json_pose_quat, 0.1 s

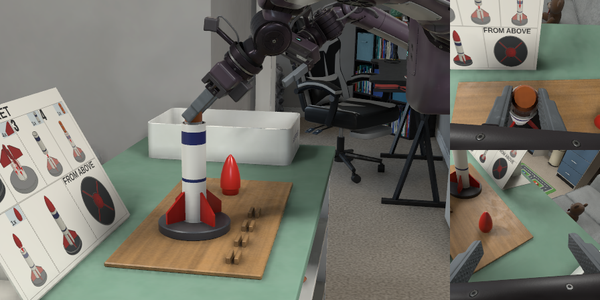R 443 -268 263, 64 57 -52, 76 -57 32, 110. L 534 165 236, 69 -9 -72, -13 -99 0, 31. Camera 262 1340 459, 17 -96 -24, -98 -18 0
{"right": {"position": [0.443, -0.268, 0.263], "rotation": [0.083, -0.742, -0.456, -0.484], "gripper": 0.110}, "left": {"position": [0.534, 0.165, 0.236], "rotation": [0.023, 0.926, -0.059, 0.373], "gripper": 0.031}}

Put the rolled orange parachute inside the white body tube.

{"left": {"gripper": 0.046}}
